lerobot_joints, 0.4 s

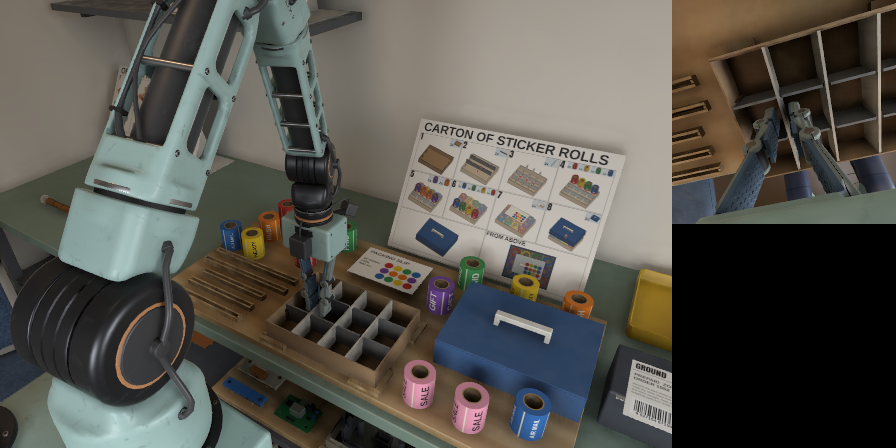R joints -7 36 7 119 -10 26 20, 433 92 63, -1 0 -100, 4 -100 0, 16. Torso joints 381. Base. Camera -111 -341 664, 69 49 -53, 57 -82 -3
{"j1.pos": -6.8, "j2.pos": 36.4, "j3.pos": 7.3, "j4.pos": 119.1, "j5.pos": -10.0, "j6.pos": 25.9, "j7.pos": 19.7, "grip.pos": 12, "t1.pos": 380.9, "forward.pos": 0.0, "left.pos": 0.0, "turn_left.pos": 0.0}

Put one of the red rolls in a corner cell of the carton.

{"j1.pos": -5.3, "j2.pos": 32.1, "j3.pos": 9.1, "j4.pos": 119.2, "j5.pos": -9.9, "j6.pos": 30.1, "j7.pos": 16.7, "grip.pos": 19, "t1.pos": 380.9, "forward.pos": 0.0, "left.pos": -0.2, "turn_left.pos": 0.0}
